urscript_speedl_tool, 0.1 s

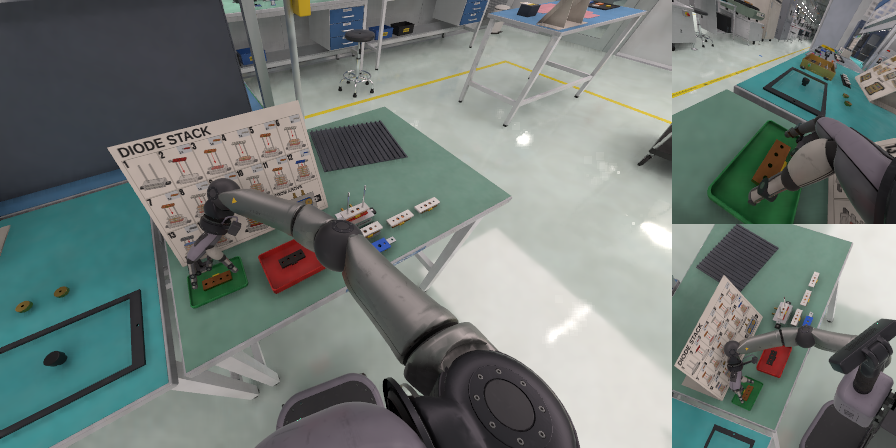R -289 527 251, 22 88 -41, -89 1 -45, 55, tips 13 -7 104, 13 86 105, 6 37 62, -9 34 55. Base. Head -18 52. Camera 552, 0 79 61, 100 0 0

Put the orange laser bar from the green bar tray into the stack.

speedl(in_tool([-0.013, 0.000, 0.020, 0.00, 0.00, 0.00]), a=5)
rq_move(80)
set_thumb([0.000, 0.000, 0.000])
set_index([0.000, 0.000, 0.000])
set_middle([0.000, 0.000, 0.000])
set_ring([0.000, 0.000, 0.000])
set_base([0.000, 0.000, 0.00])
set_head([0.00, 0.00])
